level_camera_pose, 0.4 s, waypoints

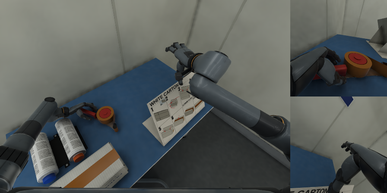R 131 355 450, -10 91 40, -23 -42 88, 96, tips 17 -37 106, 32 130 106, 6 131 108, -20 131 104. L -343 701 412, 69 71 -13, -29 11 -95, 52, tips 17 -12 124, 27 -81 125, 6 -81 125, -16 -81 121. Base. Head 0 52. Camera 1517, 0 78 62, 100 0 0
R533589363490591540477458588096t500500500i500500500m500500500r500500500 L414675353569571487471511405052t500500500i500500500m500500500r500500500 B500500500 E500500

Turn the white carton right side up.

Rt500499499i500500499 L414638353569571487471511405052t500501500i500499500m500499500 E500501
